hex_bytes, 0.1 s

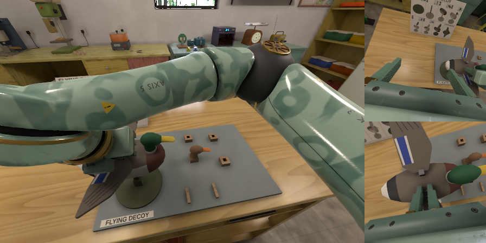R -149 269 196, -6 89 46, 99 -2 17, 12. L -402 110 98, -2 75 66, 100 -5 8, 110. Base. Head -9 40. Camera 486, 0 64 77, 100 0 0

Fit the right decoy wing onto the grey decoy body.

8207EA80A7D57BE7ECFFF800800800800800800000800800800800800
